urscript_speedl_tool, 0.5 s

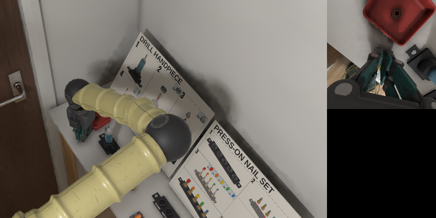R -187 1483 997, 0 100 0, 89 0 -45, 7. Camera 1505, 5 80 60, 100 -7 0

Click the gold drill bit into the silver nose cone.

speedl(in_tool([0.004, 0.026, -0.135, 0.03, 0.70, -0.14]), a=5)
rq_move(255)
